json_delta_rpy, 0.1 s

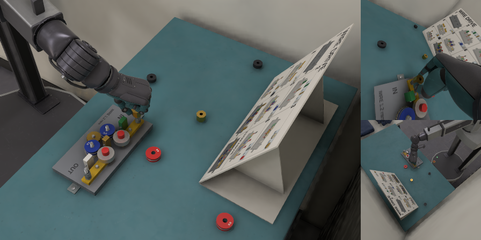R 690 45 73, -1 0 -100, 60 80 0, 3, tips 15 30 121, 16 65 123, 7 32 74, -8 28 68, -16 30 58. Base. Camera 1230 -417 890, -41 48 -77, 75 66 1

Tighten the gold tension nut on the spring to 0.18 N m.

{"arm": {"rotation": {"roll": 0.0, "pitch": 0.0, "yaw": -10.7}, "grip": 0.00, "middle": {"middle_x": 0.1, "middle_y": -0.3, "middle_z": -1.3}, "little": {"little_x": -0.3, "little_y": 1.1, "little_z": -1.2}}}
